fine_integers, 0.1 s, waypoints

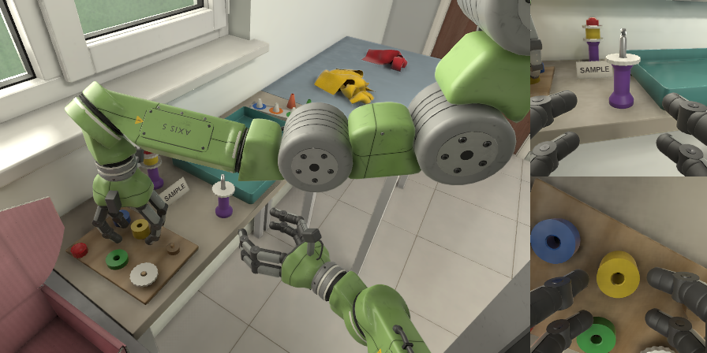R 555 -256 37, 0 0 -100, -100 -1 0, 43, tips 18 -30 146, 18 30 146, -18 29 146, -18 -29 146. L 316 -267 46, 71 -69 -10, -70 -72 0, 65, tips 18 41 147, 18 -40 147, -18 -40 147, -18 40 147. Base. Camera 322 164 548, -1 -76 -65, -100 -3 6
55472,-25586,3682,-22326,22074,19,4324,1828,-2966,14644,1842,2958,14631,-1842,2930,14646,-1842,-2939,14635,31641,-26657,4573,18715,-7631,16917,6469,1842,4079,14658,1842,-3990,14685,-1842,-3990,14685,-1842,3989,14685,0,0,0

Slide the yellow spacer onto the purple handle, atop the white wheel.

55483,-25604,2398,-22311,22068,-3,4319,1874,-2926,14638,1842,2946,14624,-1842,2990,14639,-1842,-2959,14626,31668,-26614,4525,18714,-7633,16918,6565,1842,4143,14692,1842,-4023,14687,-1842,-4023,14687,-1842,4022,14687,-20,8,-1
